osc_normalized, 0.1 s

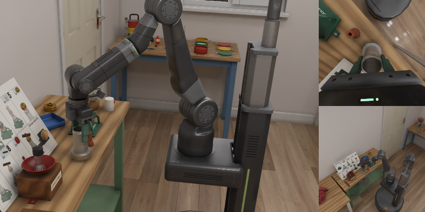R 477 198 86, 0 0 -100, -75 66 0, 51. Base. Camera 89 1390 737, 8 -92 -39, -99 -11 5

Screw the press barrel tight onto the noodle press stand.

[0.005, -0.019, 0.110, -0.001, 0.002, 0.111, 0.25, 0.000, 0.000, 0.000]
